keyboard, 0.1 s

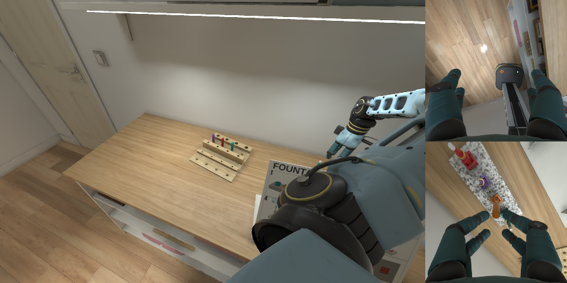R 494 478 449, 0 100 0, -82 0 -57, 21, tips 18 -19 131, 19 19 132, -19 18 131, -19 -18 131. L -477 294 81, 0 100 0, 70 0 72, 112, tips 19 66 131, 19 -66 131, -19 -66 131, -19 66 131. Base. Head -46 41. Camera 634, 0 66 75, 100 0 0

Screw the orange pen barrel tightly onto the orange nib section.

R> a2 s4 q12
